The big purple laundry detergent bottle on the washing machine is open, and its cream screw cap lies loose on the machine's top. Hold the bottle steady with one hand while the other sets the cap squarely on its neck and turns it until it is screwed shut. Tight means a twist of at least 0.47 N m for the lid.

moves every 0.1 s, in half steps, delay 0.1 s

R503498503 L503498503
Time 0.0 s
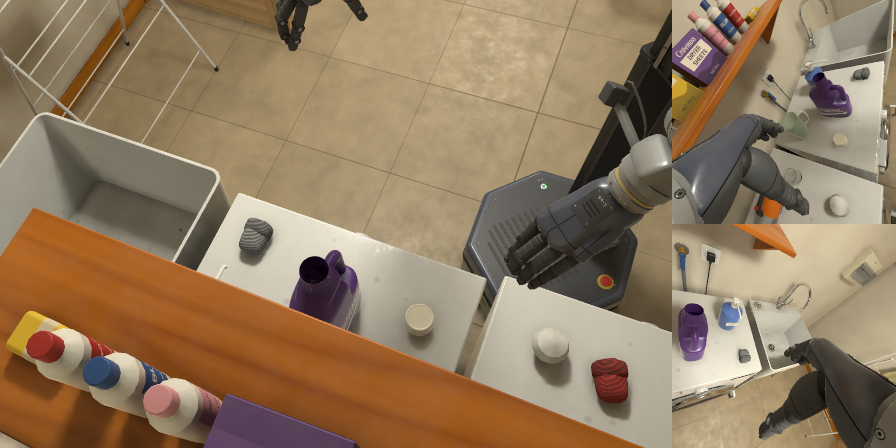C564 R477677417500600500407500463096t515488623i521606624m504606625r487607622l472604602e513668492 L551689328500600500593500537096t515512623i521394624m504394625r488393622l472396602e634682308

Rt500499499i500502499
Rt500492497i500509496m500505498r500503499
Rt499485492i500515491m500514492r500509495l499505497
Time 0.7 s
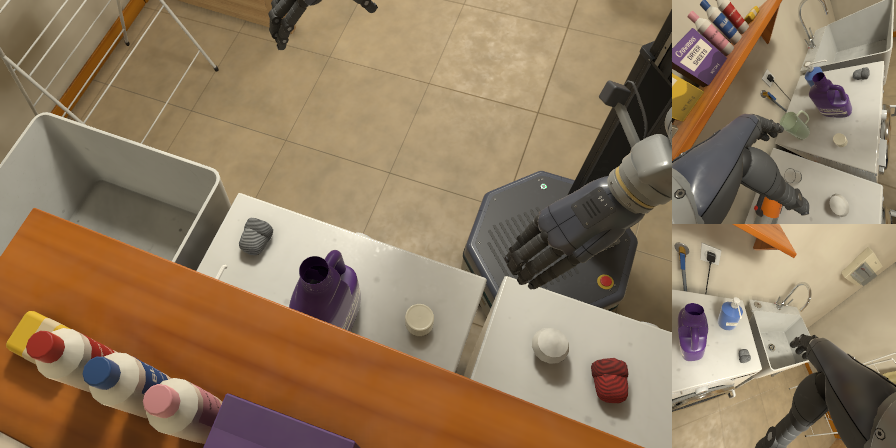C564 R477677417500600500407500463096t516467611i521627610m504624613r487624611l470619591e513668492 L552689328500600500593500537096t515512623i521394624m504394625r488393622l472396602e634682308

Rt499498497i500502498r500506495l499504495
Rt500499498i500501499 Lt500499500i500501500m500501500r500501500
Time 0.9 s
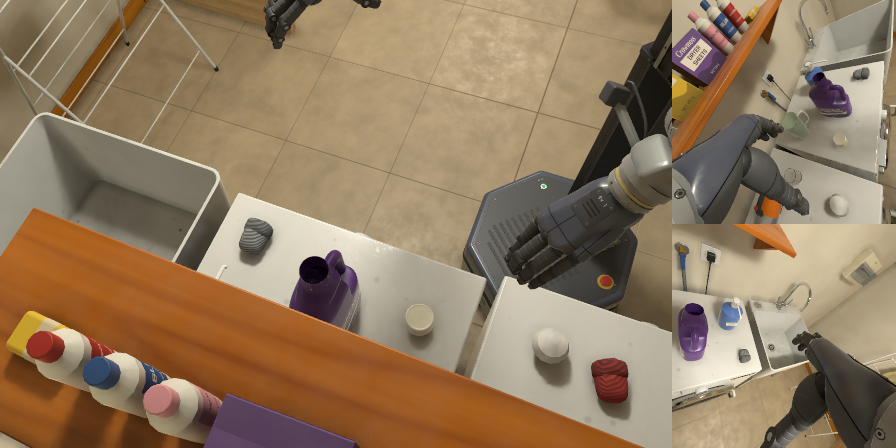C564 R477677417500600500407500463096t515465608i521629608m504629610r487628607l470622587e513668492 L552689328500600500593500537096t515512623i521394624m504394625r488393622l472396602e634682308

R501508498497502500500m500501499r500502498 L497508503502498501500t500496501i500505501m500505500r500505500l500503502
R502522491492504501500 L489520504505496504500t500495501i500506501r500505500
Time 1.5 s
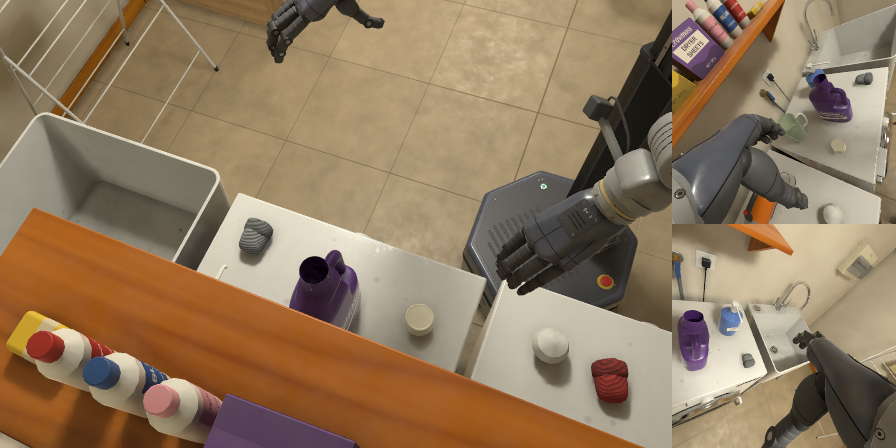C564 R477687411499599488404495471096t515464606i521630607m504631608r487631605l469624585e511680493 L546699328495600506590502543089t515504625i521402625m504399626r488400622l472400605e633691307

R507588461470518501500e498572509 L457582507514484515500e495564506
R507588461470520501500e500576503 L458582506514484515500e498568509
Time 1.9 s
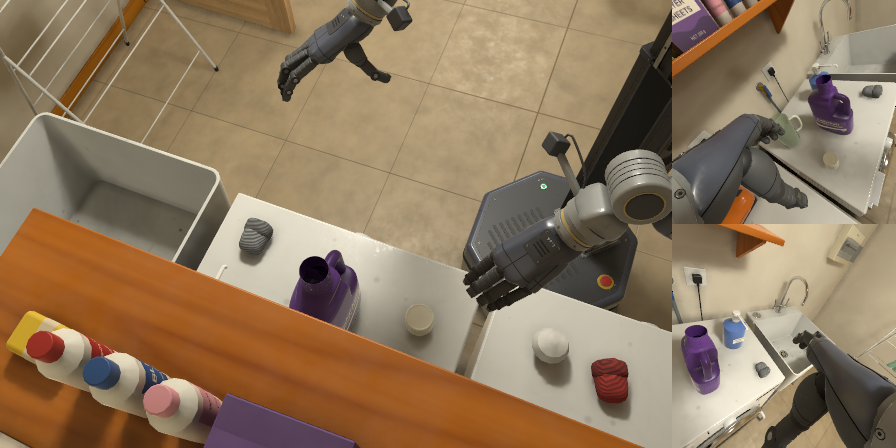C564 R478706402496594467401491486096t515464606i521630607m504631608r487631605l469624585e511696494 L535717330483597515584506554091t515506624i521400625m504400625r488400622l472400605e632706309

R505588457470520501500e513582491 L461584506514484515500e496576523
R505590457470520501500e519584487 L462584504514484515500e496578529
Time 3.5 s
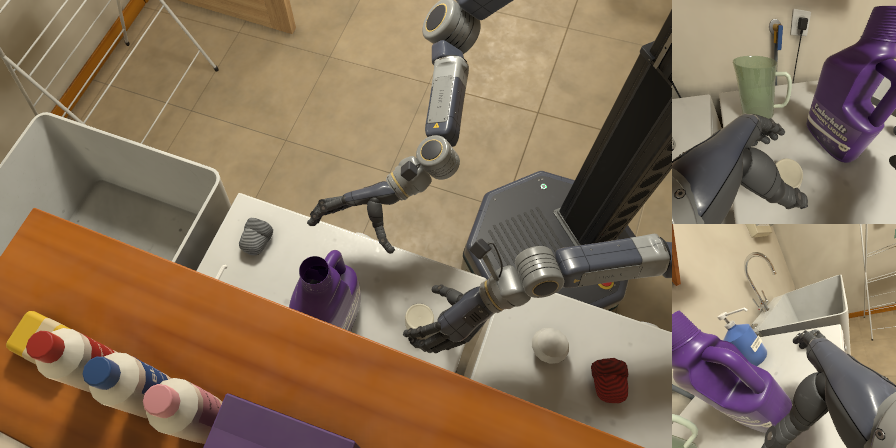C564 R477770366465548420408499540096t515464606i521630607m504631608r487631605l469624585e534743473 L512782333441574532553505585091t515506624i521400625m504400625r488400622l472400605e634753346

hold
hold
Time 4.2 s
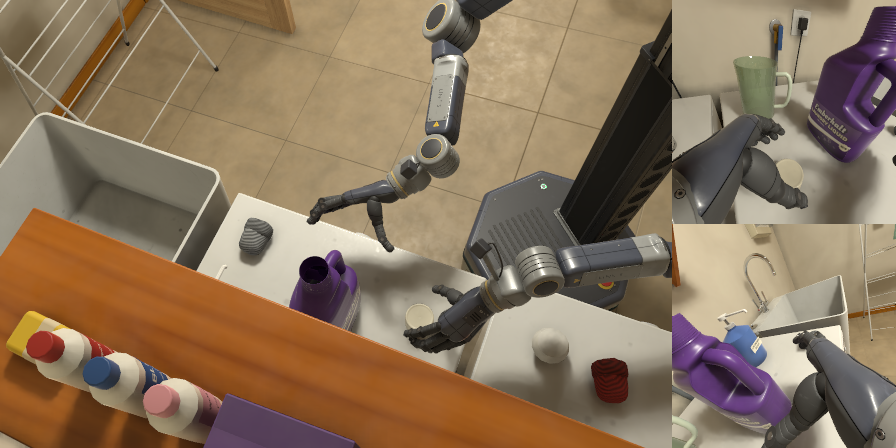C564 R476769367465548420408499540096t515464606i521630607m504631608r487631605l469624585e534743473 L512781333441574532553505585091t515506624i521400625m504400625r488400622l472400605e635753346

hold
R496506489t500504505i500494505m500495505r500495505l502495505 L497512503t500494500i500505500m500505500r500505500l500501501
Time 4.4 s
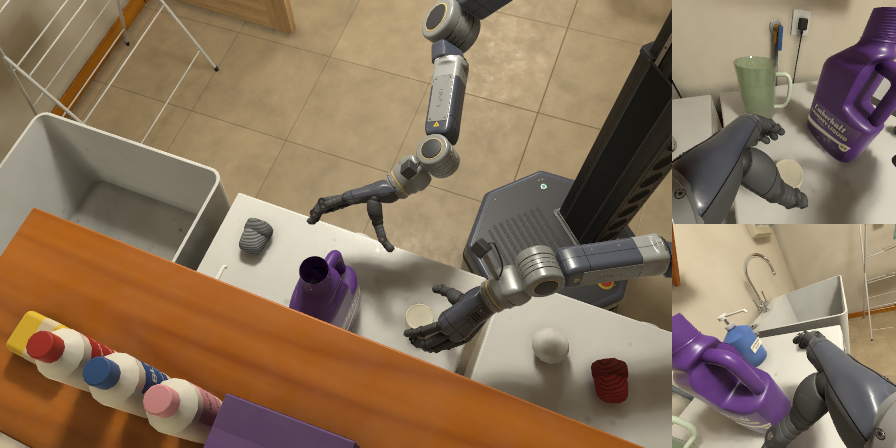C564 R476769367465548420408499540096t515464606i521630607m504631608r487631605l469624585e534743473 L512781333441574532553505585091t515506624i521400625m504400625r488400622l472400605e635753346

R490514475 L493524505
R485522463t500504504i500494504m500494504r500494505l502495506 L492538506t500495500i500505500m500505500r500505500l500502501
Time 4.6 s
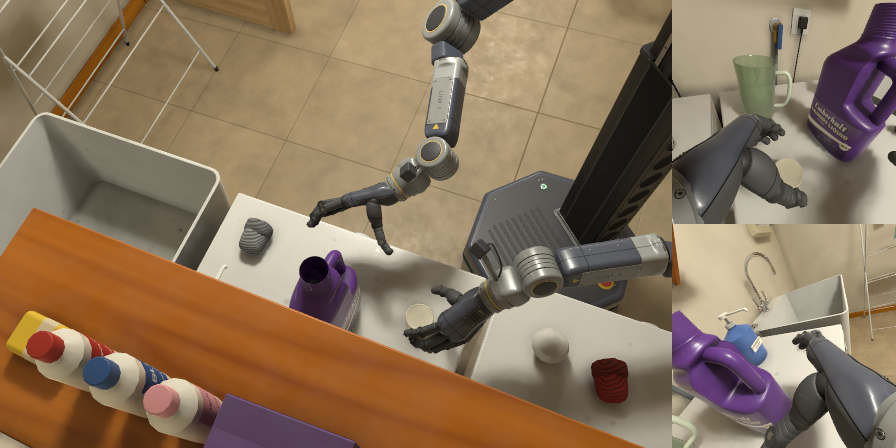C564 R475771364465548420408499540096t515467610i521625611m504627612r487627608l471618591e533742470 L511784333441574532553505585082t515501624i521405625m504404625r488404622l472401605e634754347

R483526456t500504503i500495504m500494504r500493505l500495505 L493546505t500495500i500505500m500505500r500505500l500504502
R481528452i500496503m500494504r500494504l500495505e505486439 L496542505t499494500i500505500m500505500r500505500l500505502
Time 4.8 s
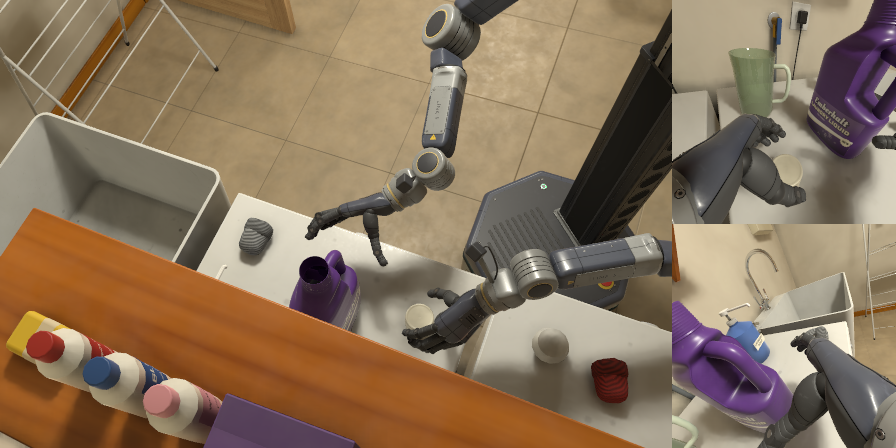C564 R473774359465548420408499540096t515469612i521623613m504624614r487624611l472616593e533740464 L510789333441574532553505585078t515499624i521407625m504406625r488406622l472403606e633755349

R481528455498500499500t500503502i500496503m500495504r500494504l500495504e511486435 L499534504i500505500m500505500r500505500l500505502
R484526460t500503502i500496504m500495504r500495504l500495504 L500526503t500495500i500505500m500505500r500505500
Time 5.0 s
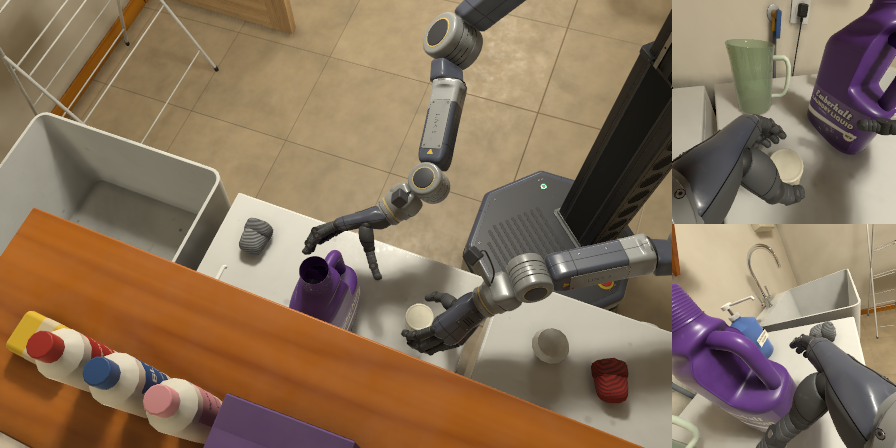C564 R471777353465548420408500540096t515471613i521620615m504620617r487620613l472612597e534739457 L510793334441574532553505585070t515495624i521410625m504410625r488410622l472407608e632756350

R486520467500500500500t500503502i500496503m500495503r500495503l500495503 L500518503t500495500i500505500m500505500r500505500l500507501
R490514475t500504502i500495503m500495503r500495503l500495503 Lt500495500i500505500m500505500r500505500l500508501
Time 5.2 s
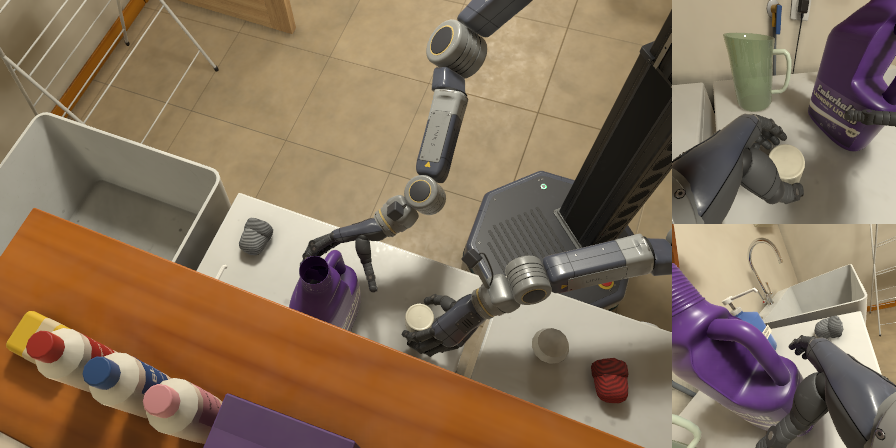C564 R469780349465548420408500540096t515473615i521618617m504617619r487617616l472609599e535737451 L509795334441574532553505585065t515493624i521414625m504413625r488413622l472410609e632756351

R495508485t500505503i500493504m500495503r500495503l500496503 L503502503t500496500i500505500m500505500r500505500l500507501
R497502495t500505503i500495503m500496503r500496503l500496503 Lt500496500i500505500m500505500r500505500l500506500
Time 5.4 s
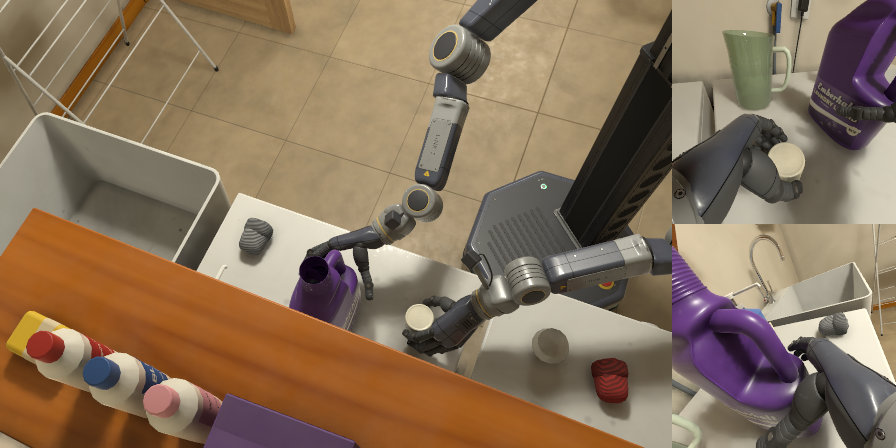C564 R468781347465548420408500540096t515476616i521614619m504614621r487614618l472606601e536735447 L509796334441574532553505585059t515490624i521417625m504416625r488416622l472416609e632756351

Rt500505503i500496503m500496503r500496503 Lt500496500i500505500m500505500r500505500l500505500
R502498504t500504503i500495503m500495503r500495503l500497502 Lt500496500i500505500m500505500r500505500l500504500
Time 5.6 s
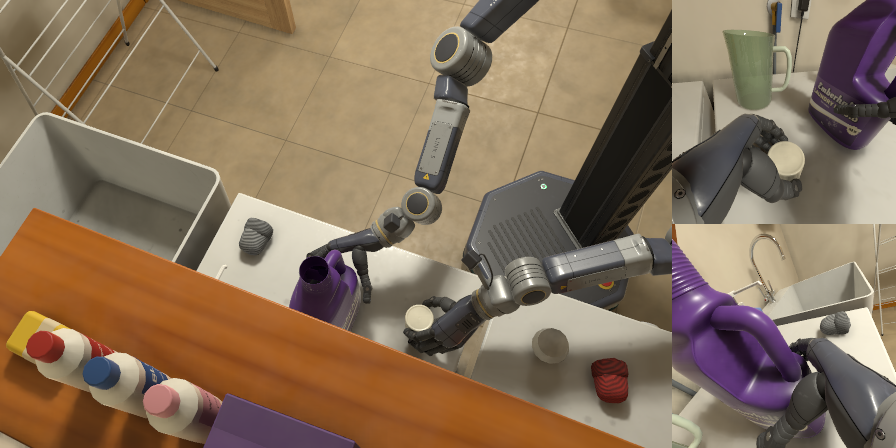C564 R468781347465548420408500540096t515479618i521611621m504612623r488611620l472604603e536735447 L510796334441574532553505585055t515489624i521419625m504419626r488419622l472420609e632756351

Rt500504502i500495503m500495503r500494502l500498501 Lt500499500i500501500m500501500r500505500l500503500
Rt500506503i500493503m500494502r500494501 Lt501486499i500505499m500502499
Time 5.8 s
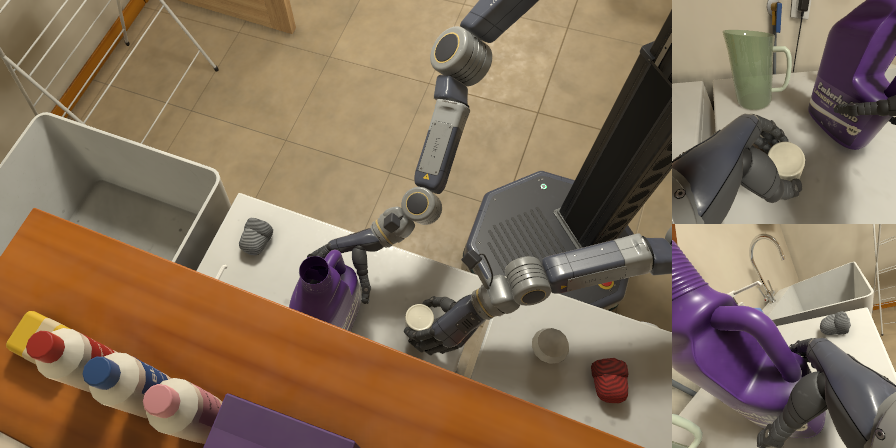C564 R468781347465548420408500540096t515481620i521608623m504608625r488607621l472602603e536735447 L510796334441574532553505585054t515489624i521420626m504420626r488422622l472421609e632756351

Rt500507503i500494502m500494501r500495500 Lt502473495i500511498m500505498
Rm500495500r500495500 Lt502466492i500517497m500509498
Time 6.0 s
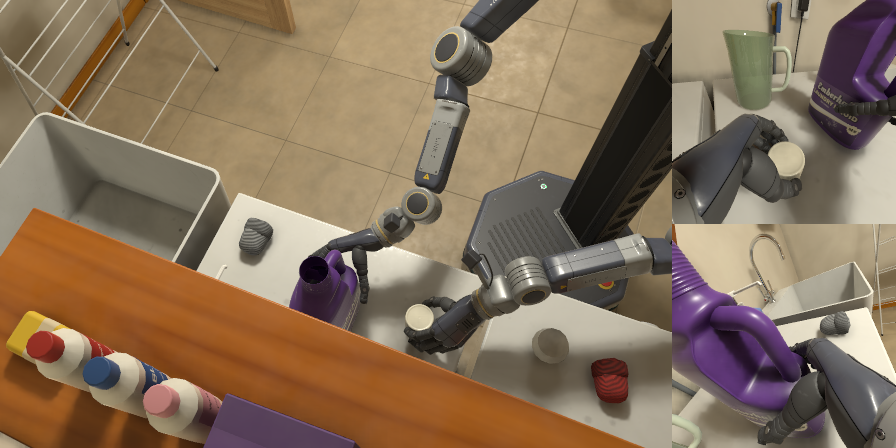C564 R468781347465548420408500540096t515485622i521604625m504604626r488604621l472602604e536735447 L510796334441574532553505585052t515486624i521420625m504419625r488424622l472422609e632756351

Rt500505502i500496501m500496500r500495500l500501500 Lt502469493m500510498r500505499
Ri500494500m500496499r500495500 Lt502468492i499521497m500513498l500502500
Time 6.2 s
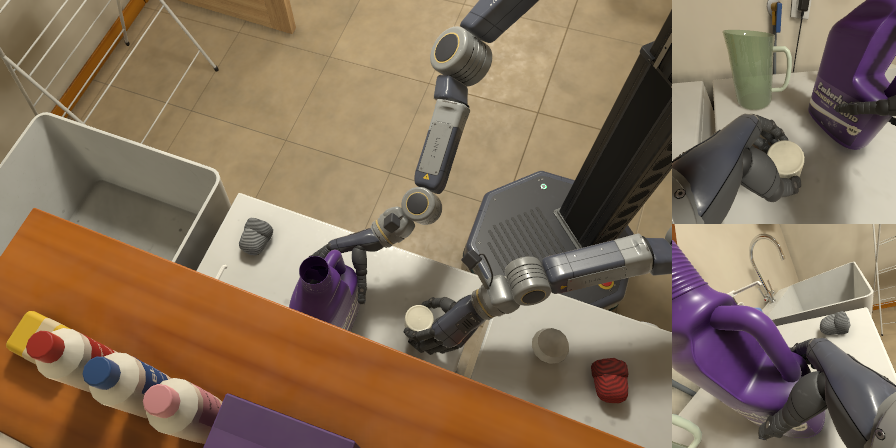C564 R468781347465548420408500540096t515488623i521602625m504602625r488601621l472602603e536735447 L510796334441574532553505585051t516485624i521420625m504419625r488424622l472422609e632756351

Rt500499500m500495500r500495500
Ri500496500m500495500r500495500l500496502 L500488503500496500500
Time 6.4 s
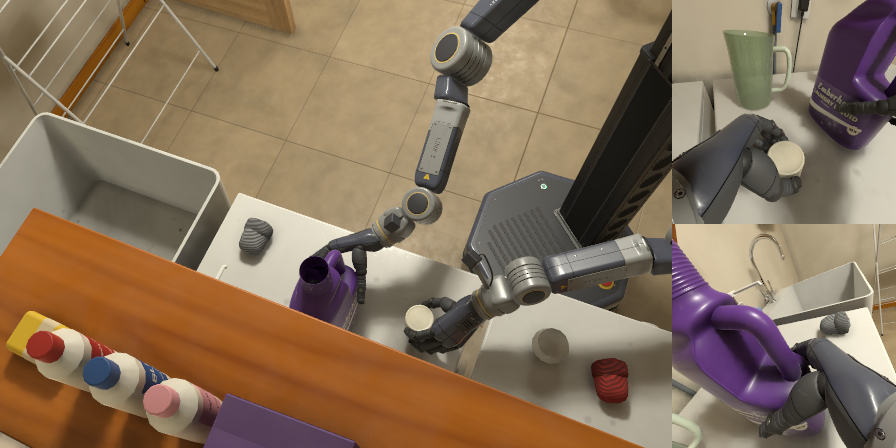C564 R468781347465548420408500540095t515488623i521597625m504599625r488597621l472602604e536735447 L510796334441574532553505585051t516486624i521420625m504420625r487425621l472424609e632756351

Ri500495500m500494500r500495500l500496502 L500470503500492500500t501467492
Ri500495500m500495500r500495500l500495502 L500448506499484502500e494512529
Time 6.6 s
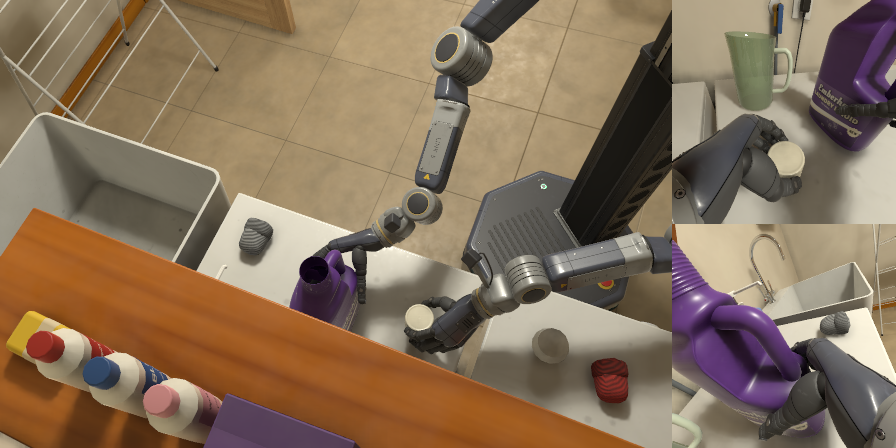C564 R468781347465548420408500540094t515486622i521595625m504595625r488594621l472597606e536735447 L509793334440574530550505586051t516486624i521421625m504420625r487425621l472424609e632757353

Ri500501500m500495500r500495500l500495502 L503430505499478502500
Ri500502500m500499500r500495500l500495502 L503414505500472500500
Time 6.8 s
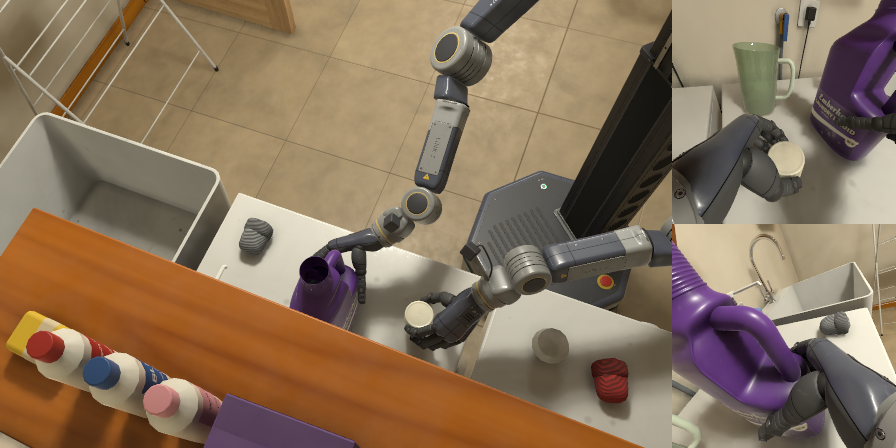C564 R468781347465548420408500540093t515486622i521594625m504593625r488592621l473593608e536735447 L509786334438574525543506590051t516486625i521421625m504420625r487425621l472424609e631758357

Rt500515504i500492501m500497500r500498500 L502400507500468500500e465506507
Rt501528505i500484501m500494500r500497500 L500394506500466500500e454494474
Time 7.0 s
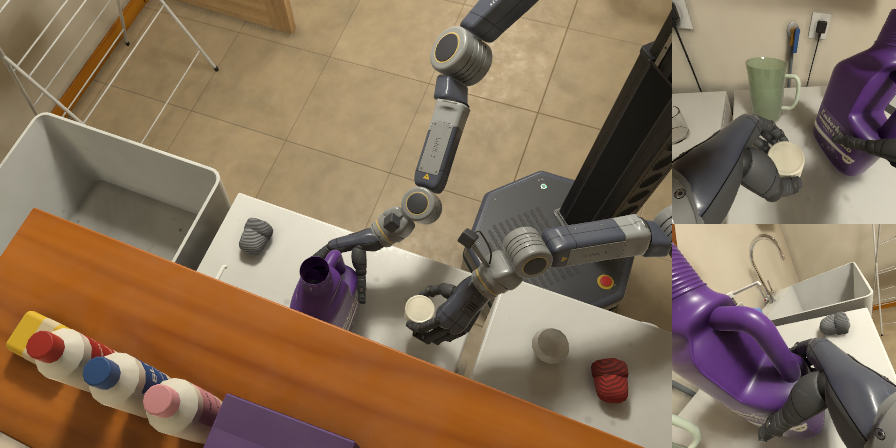C564 R468781347465548420408500540091t515487623i521594626m504593625r488591621l473590609e536735447 L509775334435574518532505595051t516486625i521421625m504420625r487425621l472424609e627759359

Rt501537504i500480500m500490499r500495500 L499392504500464500500e441482449
Rt502531503m500489499r500493500 L495394506500464500500t500466491e423470436
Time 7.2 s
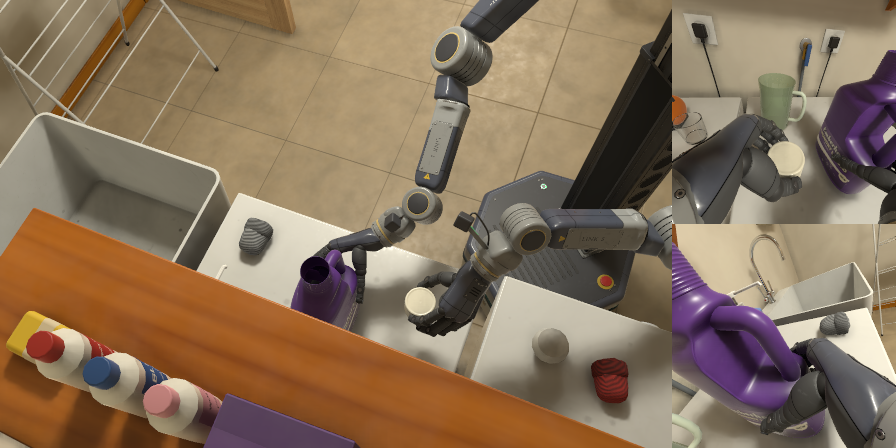C564 R469781347465548420408500540083t514495625i521593626m504593625r488592621l473590609e536735447 L509763334433574509519505598051t516486625i521421625m504420625r487425621l472424609e622758354

Rt502530503i499477499m500485499r500492500l500497500 L491394508500466500500e406460437
Rt502529502 L485394511498466499500e391448446
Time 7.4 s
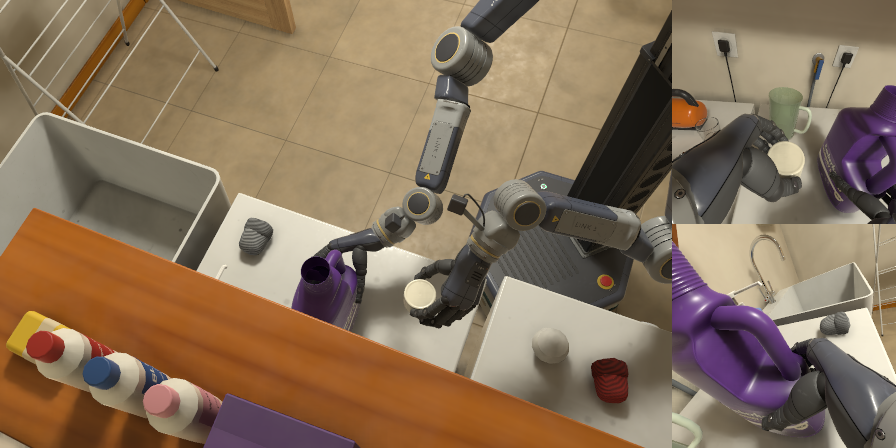C564 R469781347465548420408499540082t514496625i521592626m504592625r487591621l473588609e536735447 L509752334433574500505505600051t515486624i521421625m504420625r487425621l472424609e612754347

L480394511498466499500e379438456
Rr500492500l499504499 L468398512500464500500e372428474
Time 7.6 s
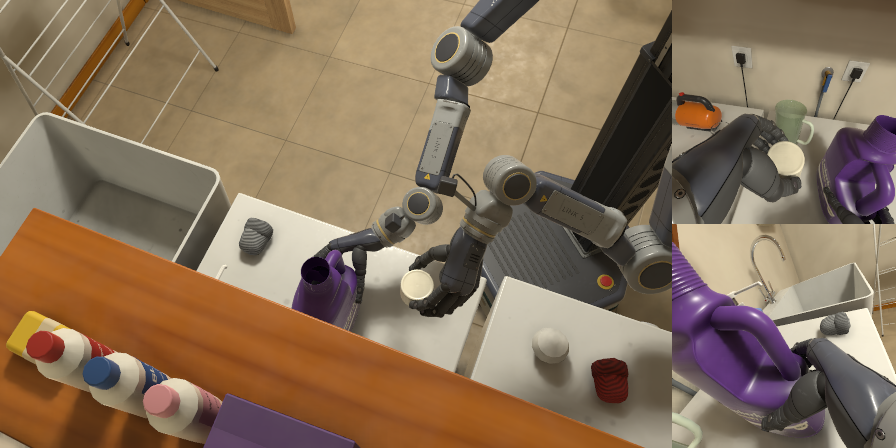C564 R469781347465548420408499539081t514495625i521592626m504591626r487590621l473585610e536735447 L507741334433574491492505600051t515486624i521421625m504420625r487425621l472424609e599747343

L456404517500464500500e371420494
L439418521500466500500e375414516
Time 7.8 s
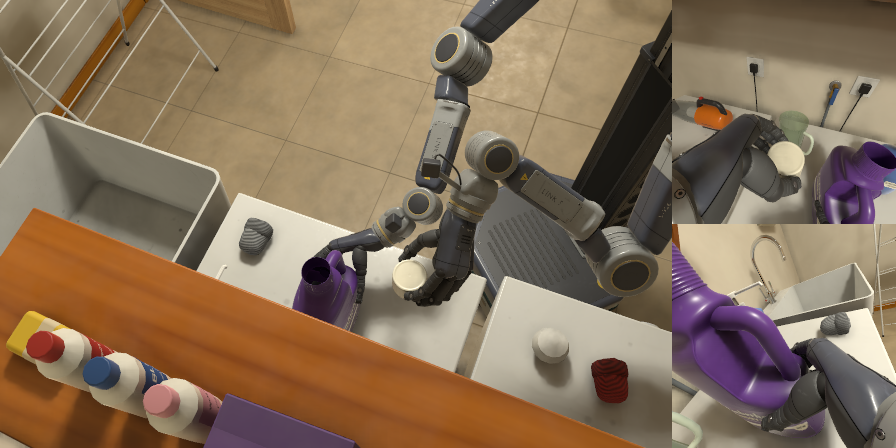C564 R469781347465548420408499539081t514495625i521591626m504591626r487590621l472588610e536735447 L502730335435574482479505598051t515486624i521421625m504420625r487425621l472424609e585739342

L421436524500466500500
L418454524500468500500
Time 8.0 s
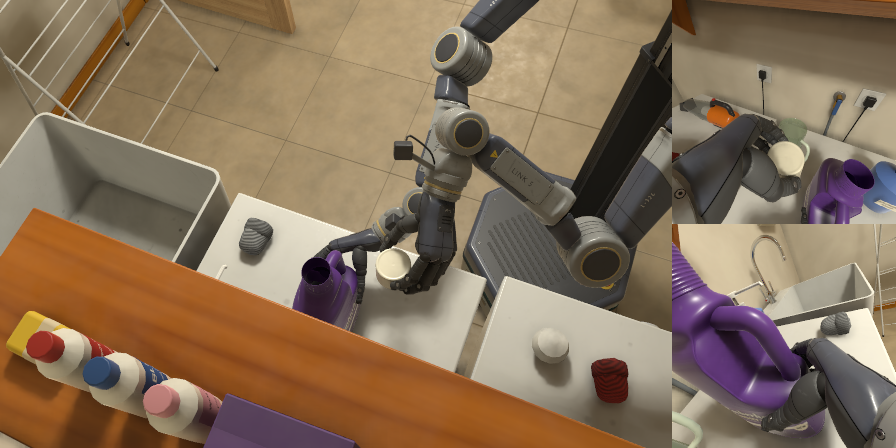C564 R469781347465548420408499539081t514495625i521591626m504591626r487590621l472589609e536735447 L493723337438574474466505594051t515486624i521421625m504420625r487425621l472424609e572730345

L427472524498474499500
L442488518498480499500
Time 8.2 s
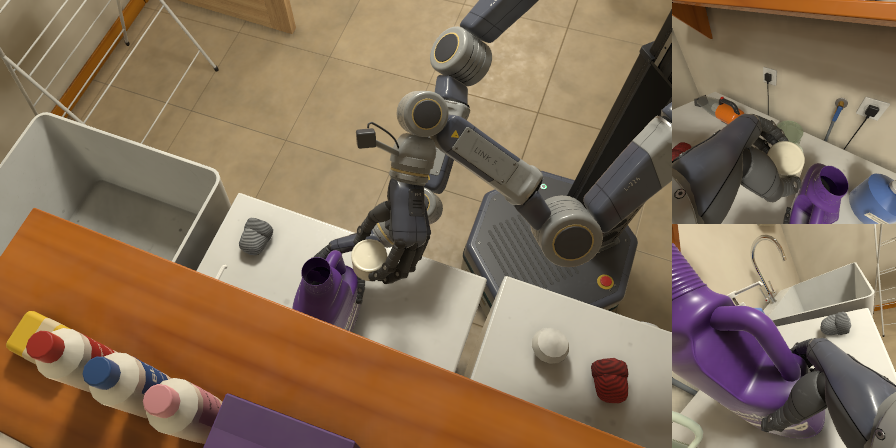C564 R469781347465548419408499539081t514495625i521591626m504591626r487590622l472589609e536735447 L485720339442574467456505590051t515486624i521421625m504420625r487425621l472424609e563722352

L461496511499486502500
L478498507499492502500
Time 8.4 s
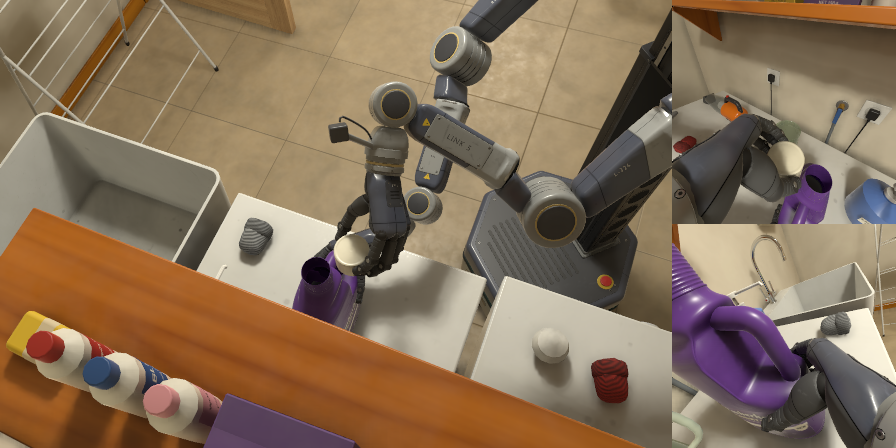C564 R469781347465548419408499539081t514495625i521591626m504591626r487590622l472589609e536735447 L480719341444574464451505587051t515486624i521421625m504420625r487425621l472424609e559718356

L490500502t499467491
L496498502
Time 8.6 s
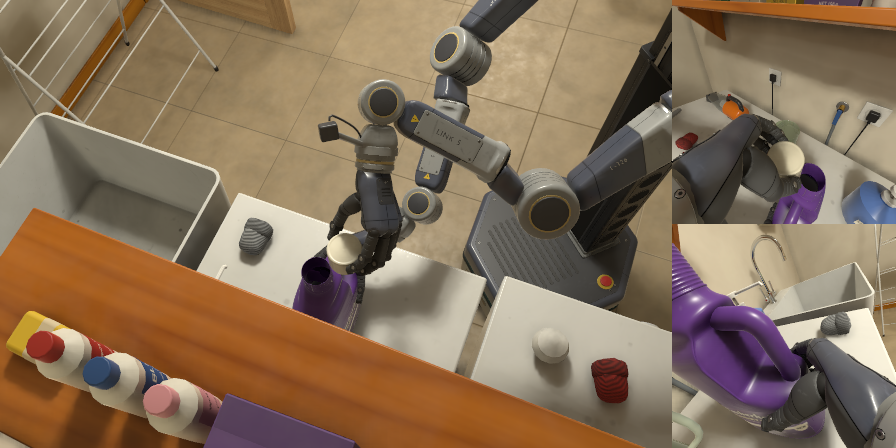C564 R469781347465548419408499539081t514495625i521591626m504591626r487590622l472589609e536735447 L479719341444574463450506586051t515486624i521421625m504420625r487425621l472424609e558717357

L500500500502500501500
L502500501
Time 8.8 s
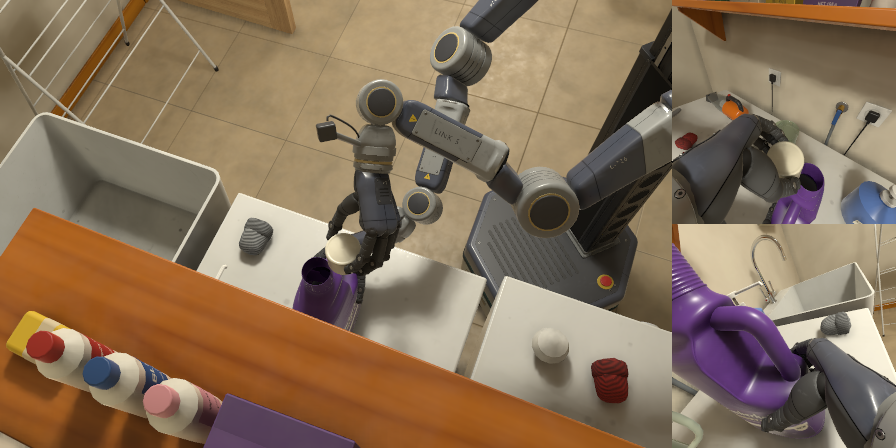C564 R469781347465548419408499539081t514495625i521591626m504591626r487590622l472589609e536735447 L479719341444574463450505586051t514486624i521421625m504420625r487425621l472424609e558717357

L502500501500500500500
hold
Rt503529503m500488499 L486502498500500500500
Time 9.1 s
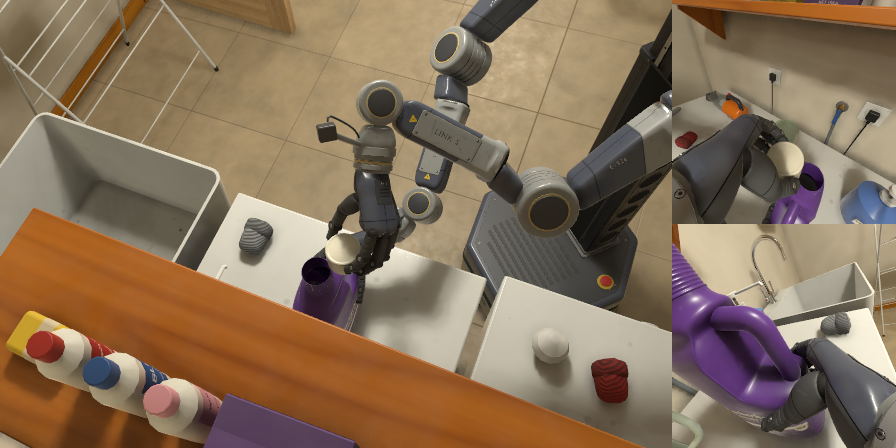C564 R469781347465548419408499539081t514495625i521591626m504591626r487590622l472589609e536735447 L479719341444574463450505586051t513486624i521421625m504420625r487425621l472424609e558717357

L460510492503500500500t502466492i500518497m501511498
L448516490504500501500
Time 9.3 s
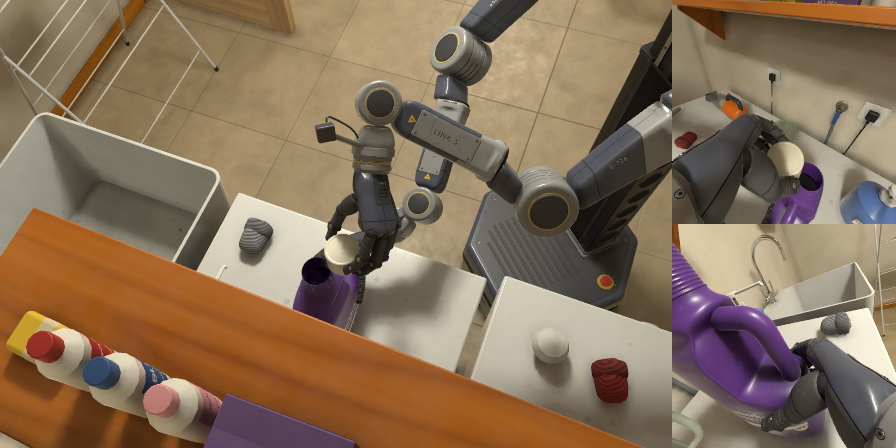C564 R469781347465548419408499539081t514494625i521591626m504591626r487590622l472589609e536735447 L476720340444574463450505586051t513486624i521421625m504420625r487425621l472424609e557715359

L451516489
L466514494502500501500
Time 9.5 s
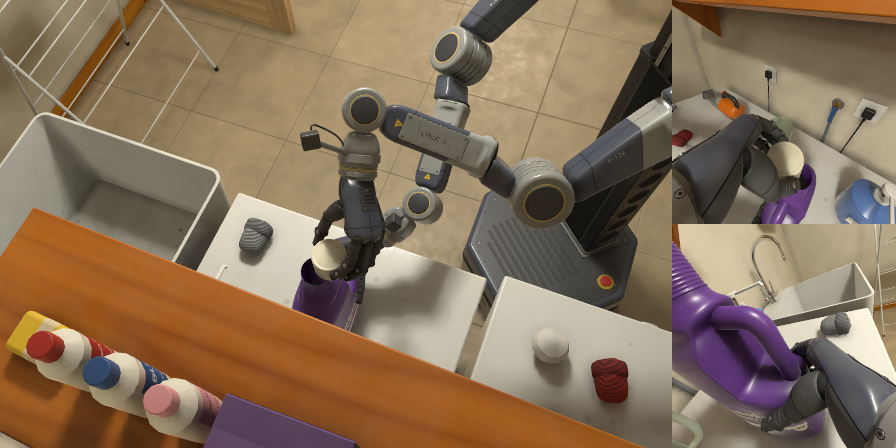C564 R469781347465548419408499539082t515494625i521591626m504591626r487590622l472589609e536735447 L470722339444575464450503586051t513486624i521421625m504420625r487425621l472424609e555712362

L483512498
L494510500
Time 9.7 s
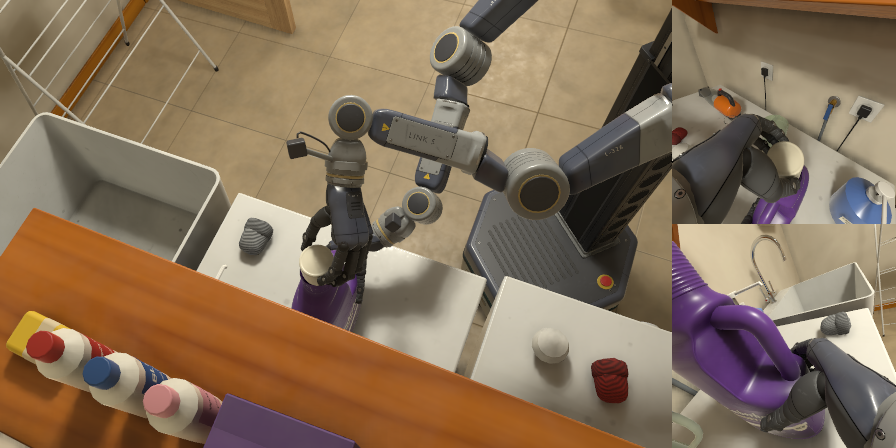C564 R468781347465548419408499539082t515494625i521591626m504591626r487590622l472589609e536735447 L466724338444575465449503586051t513486624i521421625m504420625r487425621l472424609e554710364

L500512500
Rt501529502r501493500 L502512501t503466491
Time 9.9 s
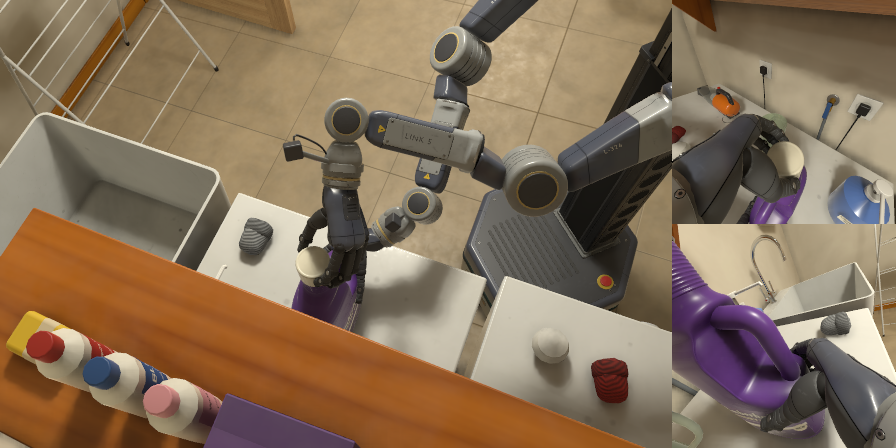C564 R469781347465548419408499539082t515494625i521591626m504591626r487590622l472589609e536735447 L466725338444575465449503586051t514486624i521421625m504420625r487425621l472424609e554710364

hold
hold
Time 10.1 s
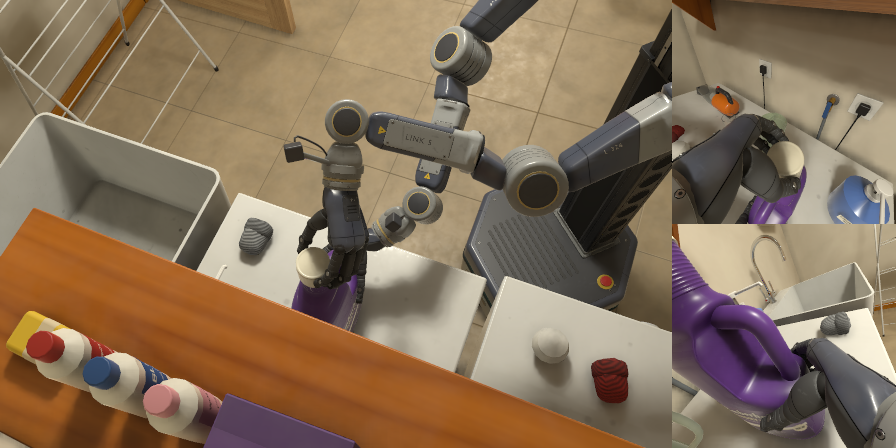C564 R469781347465548419408499539081t516495625i520591626m504590626r487589622l472589609e536735447 L466725338443574465450502586051t515486624i522421625m504420625r487425621l472424609e554711364

L501506498
hold
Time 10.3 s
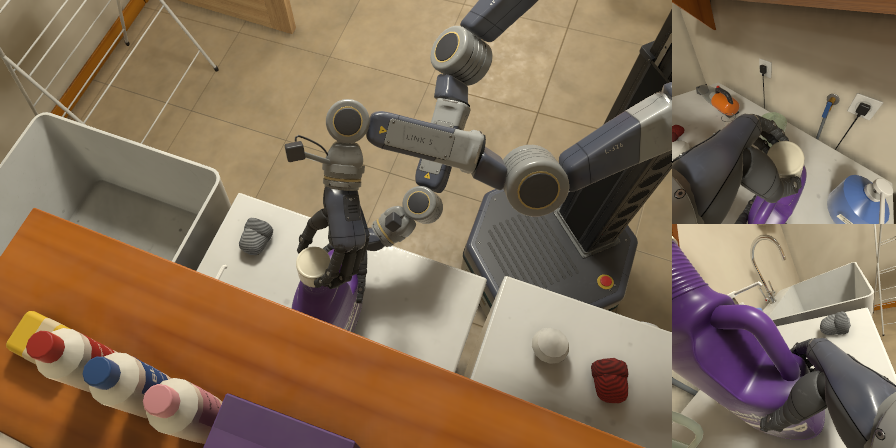C564 R469781347466548419408500539081t516494625i520590626m504590626r488589622l472589609e536735447 L466725338443574465450502586050t516486624i522421626m504420626r487425621l472424609e554711364

Rt499529503 L501502498
L501498498
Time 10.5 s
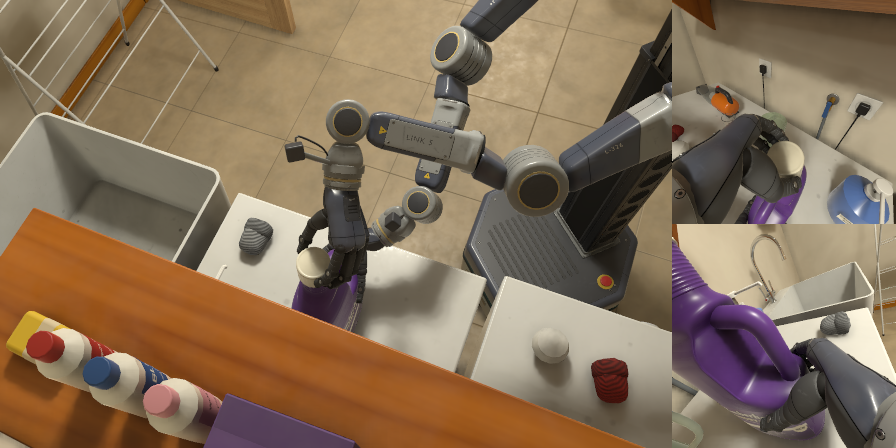C564 R469781347466548419408500539081t516494625i520590626m504590626r488589622l472589609e536735447 L466725338443574465450502586050t516486624i522421626m504420626r487425621l472424609e554711364

L501490498
L502482501
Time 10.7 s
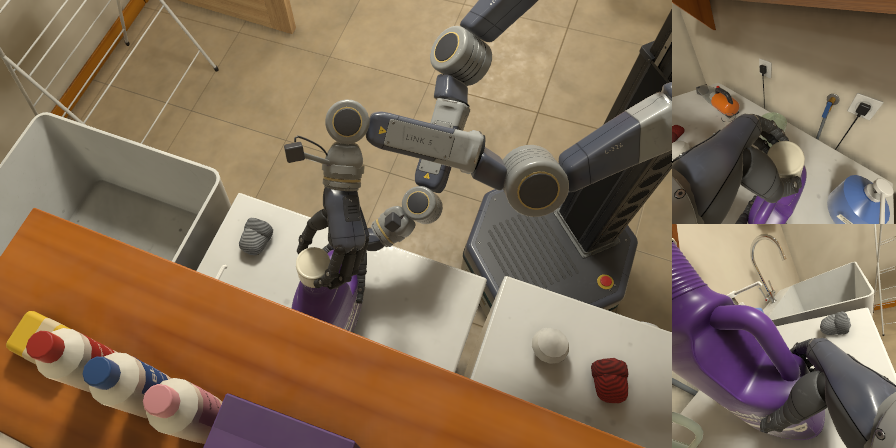C564 R468781347465548419408500539082t514493624i521590626m504590626r488589622l472589609e536735447 L466725338443575465450502586051t516486624i521421626m504420626r487425621l472424609e554710364

L515476505
L531472511498500499500e507504482
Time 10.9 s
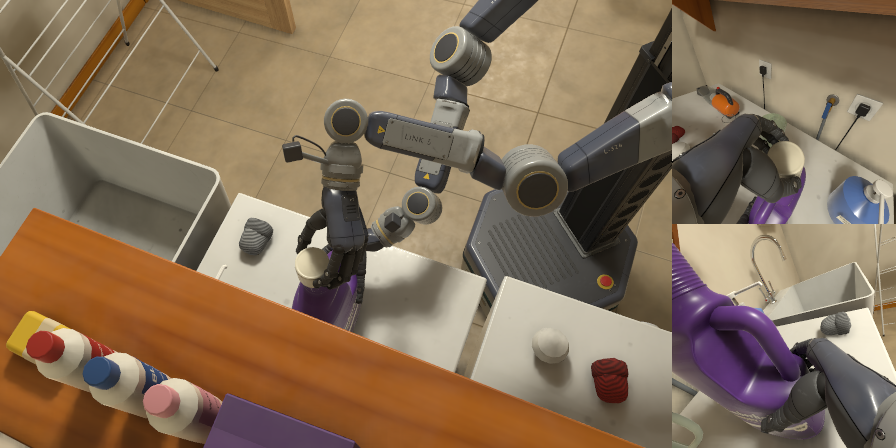C564 R468781347465548419408499539082t514493624i521590626m504590626r488589622l472589609e536735447 L466723338443575465450502586051t516486624i521421626m504420626r487425621l472424609e554710363

L543478511496500499500i499519496e512514474
L549488513
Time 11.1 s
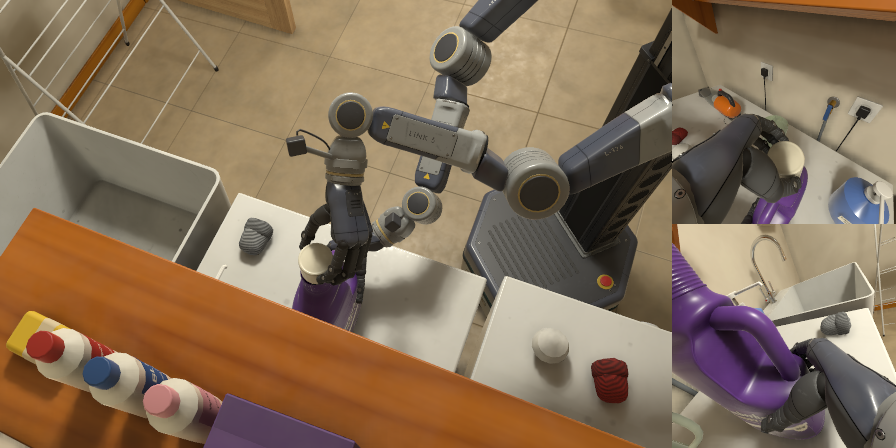C564 R468781347465548419408499539082t514494624i521590626m504590626r488589622l472589609e536735447 L470720339444575464450503586051t516486624i521421626m504420626r487425621l472424609e555712360

L543496511
Rt501529503i500480499m500489498r500494500 L530498508498500499500
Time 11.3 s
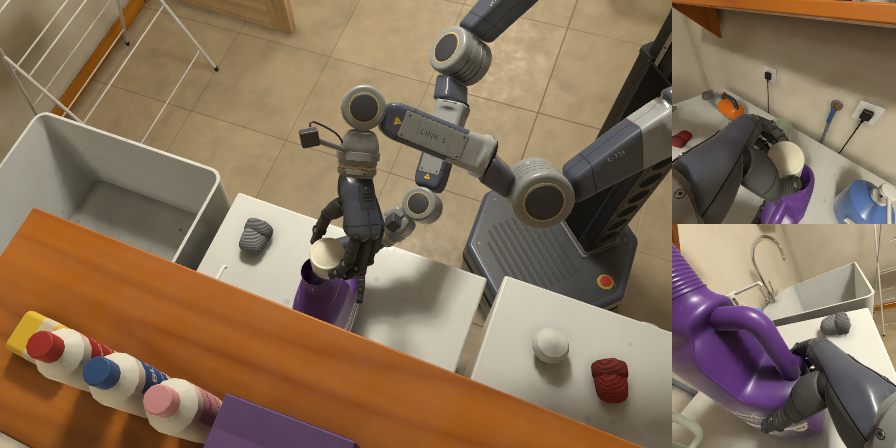C564 R469781347465548419408499539082t514494624i521590626m504590626r488589622l472589609e536736447 L475719340443574464450504586051t515486624i521421625m504420626r487425621l472424609e557715358

L519498506
L512498505
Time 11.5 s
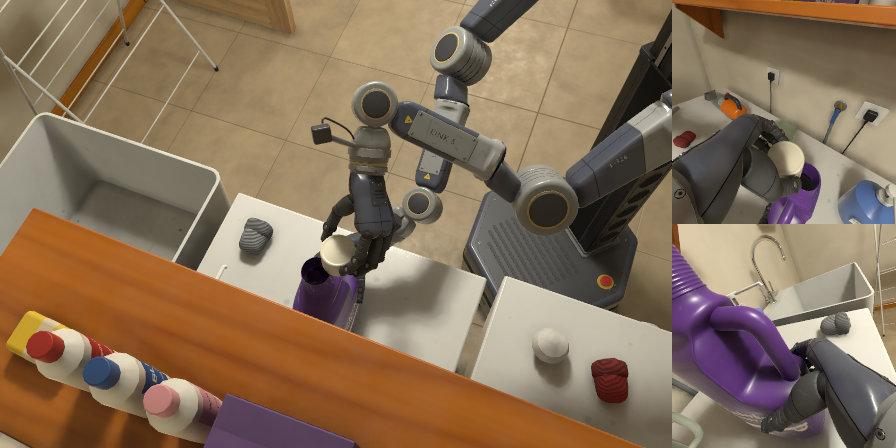C564 R469781347465548419408499539082t514494624i521590626m504590626r488589622l472589609e536736447 L478719341444574463450505587051t515486624i521421625m504420626r487425621l472424609e558716357

hold
hold
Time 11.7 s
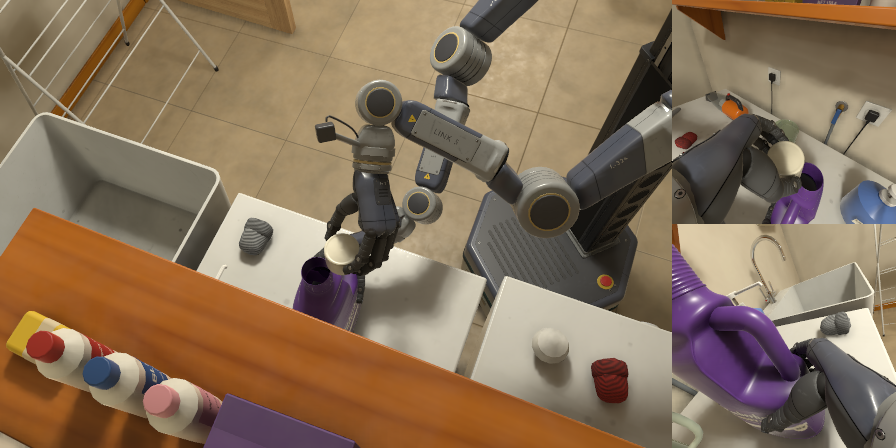C564 R469781347465548419408499539082t514494624i521590626m504590626r488589622l472589609e536735447 L478719341444574463450505586051t515486624i521421625m504420626r487425621l472424609e558716357

L497500500
L476506495501500498500t500467491r501503500
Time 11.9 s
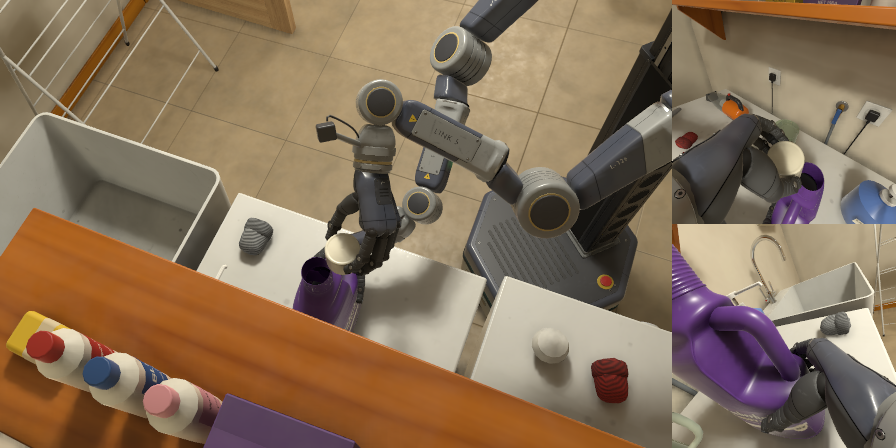C564 R469781347465548419408499539082t514494624i521590626m504590626r488589622l472589609e536735447 L478719341444574463450505586051t515486624i521421625m504420626r487425621l472424609e558716357

L454514489503500497500
Rt502528503i499480499 L448516490503500497500
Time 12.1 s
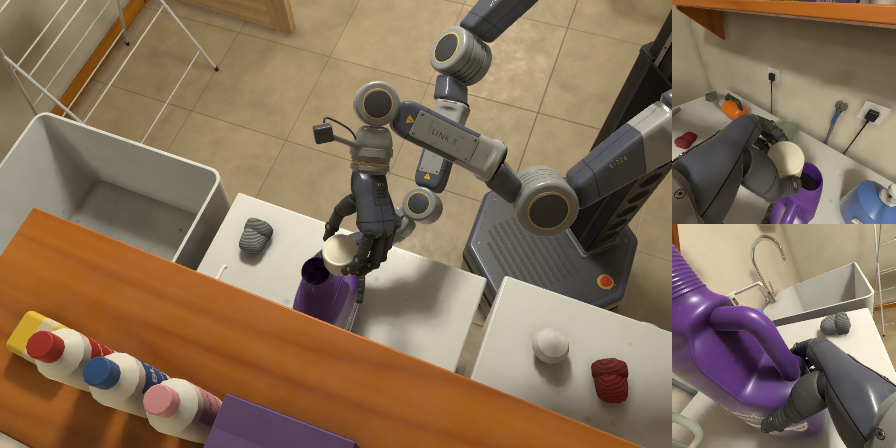C564 R469781347465548419408499539082t514494624i521590626m504590626r488589622l472589609e536735447 L475720340445575464450505586051t515486624i521421625m504420626r488425621l472424609e556713360

L455516490503500497500
L473514495
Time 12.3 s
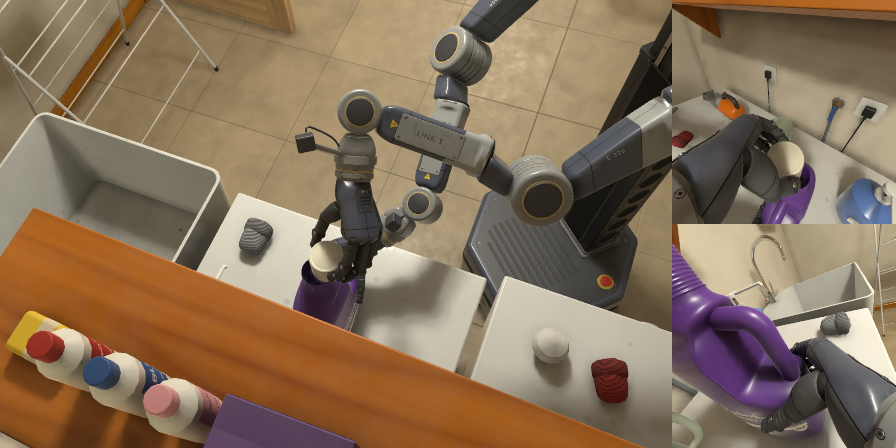C564 R469781347465548419408499539082t514494625i521590626m504590626r488589622l472589609e536735447 L469723338446576464450505586051t514486624i521421625m504420626r488425622l472424609e554710363

L489512498
L497510500
